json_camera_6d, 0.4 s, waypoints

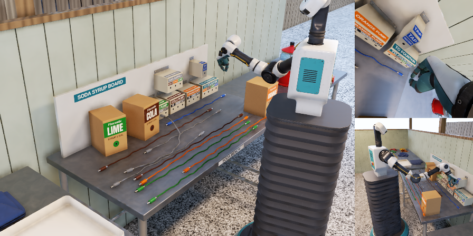R 299 -306 2484, 25 81 52, -66 -25 71, 0, tips 15 38 122, 17 55 123, 7 43 73, -10 40 65, -21 39 59. Base. Camera 1053, 1 -90 -44
{"arm": {"position": [0.299, -0.306, 2.484], "rotation": [-0.711, 0.523, -0.469, -0.656, -0.254, 0.711], "gripper": 0.000, "thumb": [0.015, 0.038, 0.122], "index": [0.017, 0.055, 0.123], "middle": [0.007, 0.043, 0.073], "ring": [-0.010, 0.040, 0.065], "little": [-0.021, 0.039, 0.059]}, "base": [0.000, 0.000, 0.000]}

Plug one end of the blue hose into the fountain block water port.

{"arm": {"position": [0.302, -0.335, 2.573], "rotation": [-0.533, 0.827, -0.177, -0.721, -0.335, 0.607], "gripper": 0.009, "thumb": [0.015, 0.030, 0.125], "index": [0.015, 0.064, 0.126], "middle": [0.006, 0.043, 0.075], "ring": [-0.010, 0.040, 0.066], "little": [-0.021, 0.039, 0.059]}, "base": [0.000, 0.000, 0.000]}
